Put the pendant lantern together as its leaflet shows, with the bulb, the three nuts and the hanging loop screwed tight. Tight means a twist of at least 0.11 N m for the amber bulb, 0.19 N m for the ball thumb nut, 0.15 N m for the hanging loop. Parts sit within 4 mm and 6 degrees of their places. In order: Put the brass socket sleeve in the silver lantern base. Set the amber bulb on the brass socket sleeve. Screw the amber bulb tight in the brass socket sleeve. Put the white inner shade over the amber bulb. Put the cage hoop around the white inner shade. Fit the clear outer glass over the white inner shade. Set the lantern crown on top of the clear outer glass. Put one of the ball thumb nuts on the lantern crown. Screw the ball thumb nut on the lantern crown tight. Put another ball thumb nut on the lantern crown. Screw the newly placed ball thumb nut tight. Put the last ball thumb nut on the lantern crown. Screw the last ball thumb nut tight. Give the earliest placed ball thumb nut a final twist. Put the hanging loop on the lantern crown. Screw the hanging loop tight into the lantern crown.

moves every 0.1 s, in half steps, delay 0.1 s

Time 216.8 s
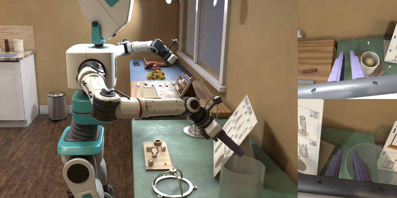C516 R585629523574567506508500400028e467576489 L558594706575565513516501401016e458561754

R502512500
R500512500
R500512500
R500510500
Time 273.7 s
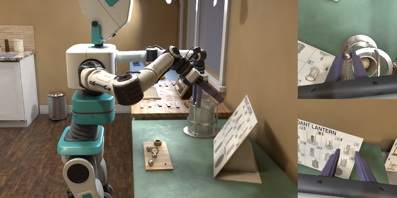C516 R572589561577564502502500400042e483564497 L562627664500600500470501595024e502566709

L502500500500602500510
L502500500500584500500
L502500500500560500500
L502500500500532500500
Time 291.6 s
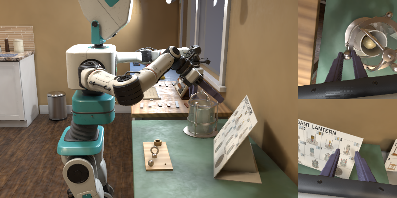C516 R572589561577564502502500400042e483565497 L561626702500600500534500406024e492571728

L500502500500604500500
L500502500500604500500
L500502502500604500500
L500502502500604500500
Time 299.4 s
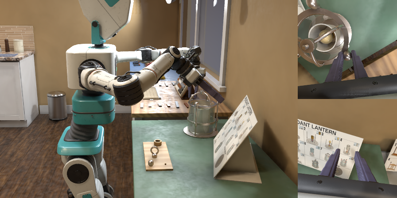C516 R572589561577564502502500400042e483565497 L561626702500600500411500546024e492569728

L500500500500606500500
L500500500500604500500
L500500500500600500510
L500500500500584500500
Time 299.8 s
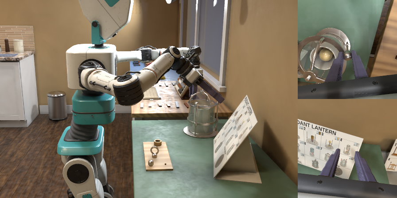C516 R572589561577564502502500400042e483565497 L561626702500600500472500596024e491568728

L500500500500560500500
L500500500500532500500
hold
hold
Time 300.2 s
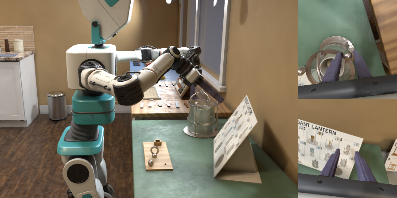C516 R572589561577564502502500400042e483565497 L561626702500600500519500598034e491568729

hold
hold
L500500500500478500500
L500500500500450500500
L500502500500424500500
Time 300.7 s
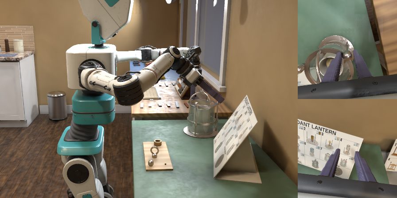C516 R572589561577564502502500400042e483565497 L561626702500600500507500600034e491568729

L500502500500406500500
L500500500500396500500
L500500500500394500500
L500500500500394500500
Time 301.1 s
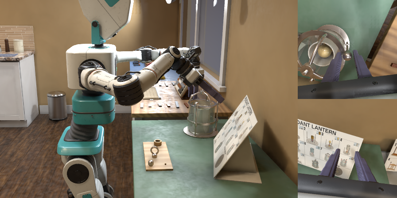C516 R572589561577564502502500400042e483565497 L561626702500600500439500579034e492569728

L500500500500394500500
L500500500500394500500
L500500500500396500500
L500500500500396500500
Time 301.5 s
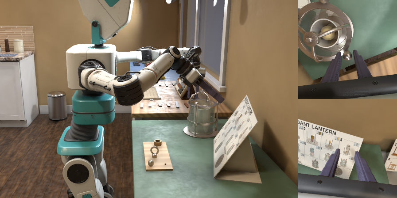C516 R572589561577564502502500400042e483565497 L561626702500600500400500509034e492569728

L500500500500394500500
L500500500500394498500
L500500500500394498500
L500500500500394500500
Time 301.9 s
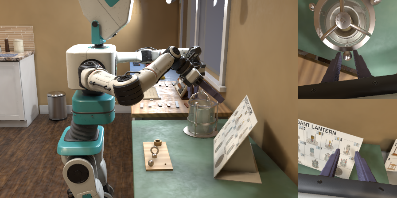C516 R572589561577564502502500400042e483565497 L561626702500600500425500434034e492570728

L500500500500394500500
L500500500500396500500
L500500500500396500500
L500500500500394500500
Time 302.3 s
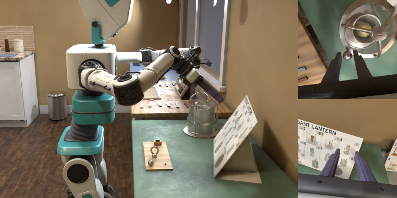C516 R572589561577564502502500400042e483565497 L561626702500600500496500400034e492571728

L500500500500394500500
L500500500500394500500
L500500500500394500500
L500500500500396500500
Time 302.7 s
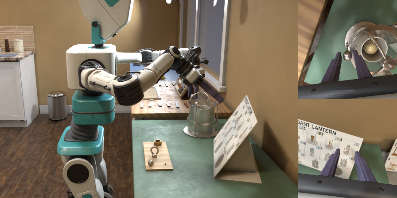C516 R572589561577564502502500400042e483565497 L561626702500600499570500429034e492572728

L500500498502396500500
L500500500502394500500
L500500500500394500500e502496500
L500500500498394500500
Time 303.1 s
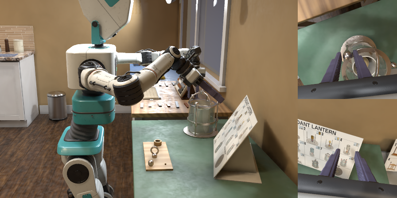C516 R572589561577564502502500400042e483565497 L561626702500600500600500502034e492573728

L500500500500398500466
L500500500500418500500
L500500500500444500500
L500500500500490500500
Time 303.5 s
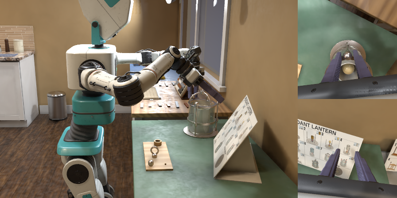C516 R572589561577564502502500400042e483565497 L561626702500600500576500565034e492573728

L500500500500536500500
L500500500500574500500
L500500500500596500500
L500500500500604500500
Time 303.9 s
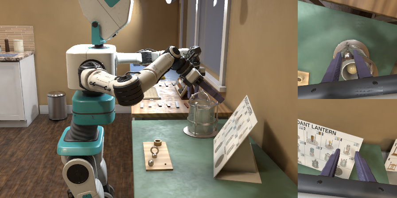C516 R572589561577564502502500400042e483565497 L561626702500600500594500534028e492573728

L500500500500606500500
L500500500500606500500
L500500500500604500500
L500500500500604500500
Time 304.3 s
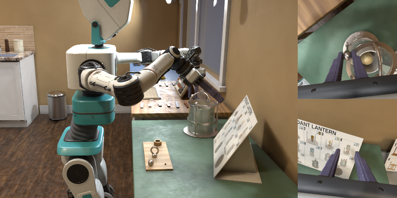C516 R572589561577564502502500400042e483565497 L561626702500600500590500456024e492572728

L500500500500606500500
L500500500500606500500
L500500500500606500500
L500500500500606500500
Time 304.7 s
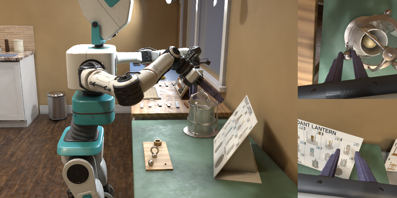C516 R572589561577564502502500400042e483565497 L561626702500600500529500404024e492571728

L500500500500606500500
L500500500500606500500
L500500500500606500500
L500500500500606500500
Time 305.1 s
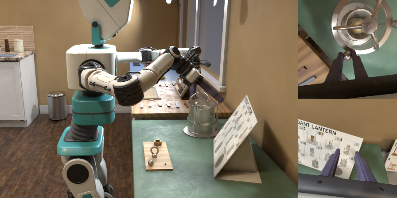C516 R572589561577564502502500400042e483565497 L561627702500600500450500413024e492570728

L500500500500606500500
L500500500500606500500
L500500500500606500500
L500500500500604500500
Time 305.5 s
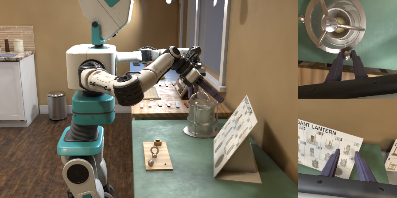C516 R572589561577564502502500400042e483565497 L561627702500600500403500477024e492570728

L500500500500604500500
L500500500500606500500
L500500500500606500500
L500500500500606500500
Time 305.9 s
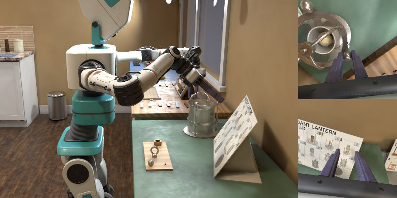C516 R572589561577564502502500400042e483565497 L561627702500600500416500554024e492569728

L500500500500606500500
L500500500500606500500
L500500500500602500510
L500500500500582500500
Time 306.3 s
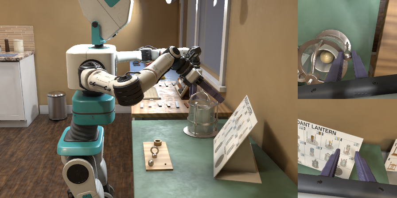C516 R572589561577564502502500400042e483565497 L561627702500600500482500598024e492569728

L500500500500560500500
L500500500500532500500
L500500500500510500500
hold
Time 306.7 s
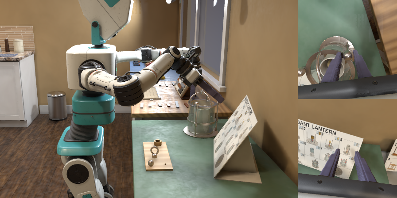C516 R572589561577564502502500400042e483565497 L561627702500600500519500598034e491568728

hold
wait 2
L500500500500476500500
L500500500500450500500
L500500500500426500500
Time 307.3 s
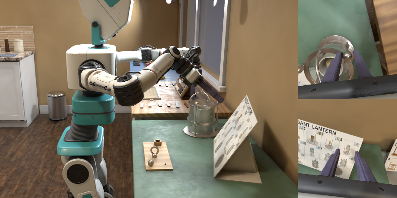C516 R572589561577564502502500400042e483565497 L561627702500600500506500600034e491568728

L500500500500406500500
L500500500500396500500
L500500500500394500500
L500500500500394500500
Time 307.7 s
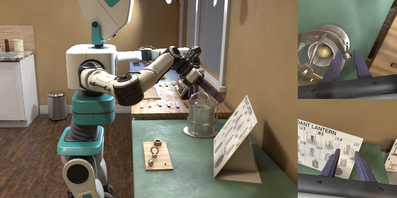C516 R572589561577564502502500400042e483565497 L561627702500600500439500579034e492569728

L500500500500394500500
L500500500500394500500
L500500500500394500500
L500500500500396500500
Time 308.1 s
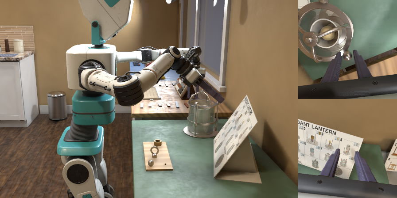C516 R572589561577564502502500400042e483565497 L561627702500600500400500509034e492569728

L500502500500396500500
L500502500500394500500
L500500500500394500500
L500500500500394500500
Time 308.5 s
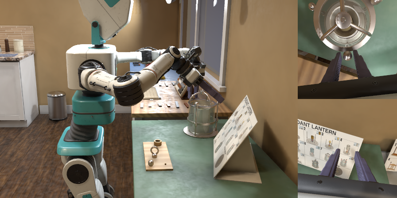C516 R572589561577564502502500400042e483565497 L561627702499600500425500434034e492570728

L500500500500394500500
L500500500500394500500
L500500500502394500500
L500500500502396500500
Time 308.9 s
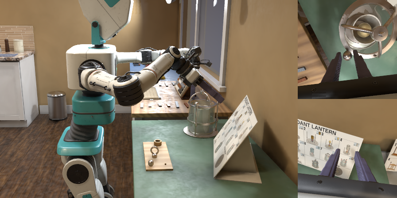C516 R572589561577564502502500400042e483565497 L561627702499600500496500400034e492571728

L500500498500396498500
L500500500500394498500
L500500500500394500500
L500500500500394500500
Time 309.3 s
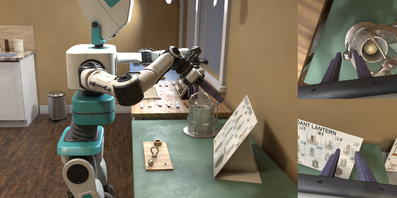C516 R572589561577564502502500400042e483565497 L561627702501600500570500429034e492572728

L500500500500394500500
L500500500500394500500
L500500500500394500500
L500500500500396500500
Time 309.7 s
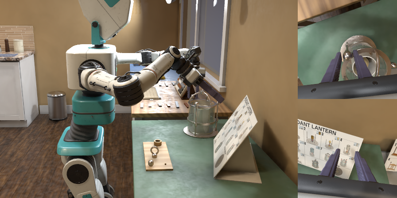C516 R572589561577564502502500400042e483565497 L561627702501600500600499502034e492573728

L500500500500400500466
L500500500500416500500
L500500500498444500500
L500500500498492500500
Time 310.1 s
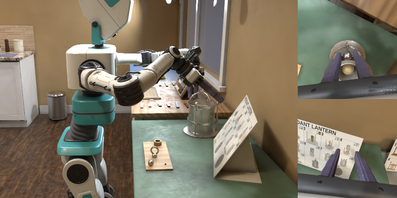C516 R572589561577564502502500400042e483565497 L561627702501600500576499565034e492574728

L500500500500536502500
L500500500500572500500
L500500500500596500500
L500500500500606500500
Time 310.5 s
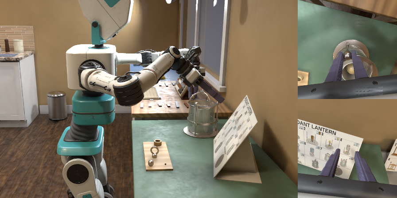C516 R572589561577564502502500400042e483565497 L561627702500600500594500535024e492574728

L500500500500606500500
L500500500500606500500
L500500500500606500500
L500500500500606500500
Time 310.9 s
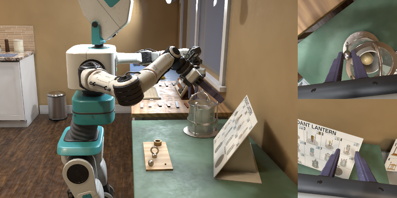C516 R572589561577564502502500400042e483565497 L561627702500600500590500455024e492573728

L500500500500606500500
L500500500500604500500
L500500500500604500500
L500500500500606500500
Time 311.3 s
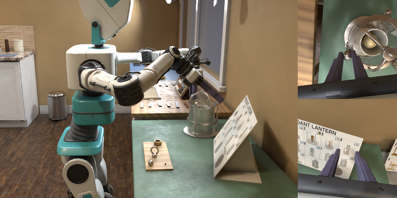C516 R572589561577564502502500400042e483565497 L561627702500600500530500405024e492572728

L500500500500606500500
L500500500500606500500
L500500500500606500500
L500500500500606500500
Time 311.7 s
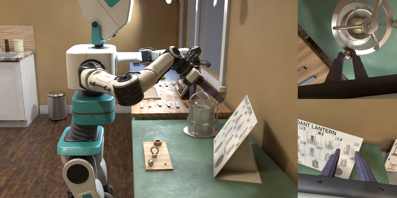C516 R572589561577564502502500400042e483565497 L561627702500600500451500413024e492571728

L500500500500606500500
L500500500500606500500
L500500500500606500500
L500500500500606500500
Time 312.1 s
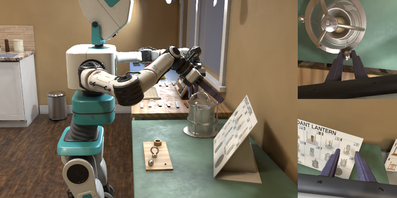C516 R572589561577564502502500400042e483565497 L561627702500600500403500476024e492570728

L500500500500606500500
L500500500500606500500
L500500500500604500500
L500500500500604500500
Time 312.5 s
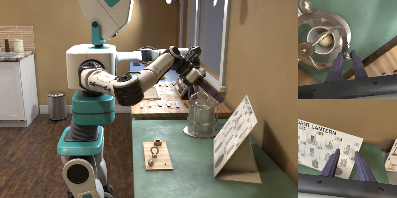C516 R572589561577564502502500400042e483565497 L561627702500600500416500555024e492570728

L500500500500606500500
L500500500500606500500
L500500500500602500510
L500500500500584500500
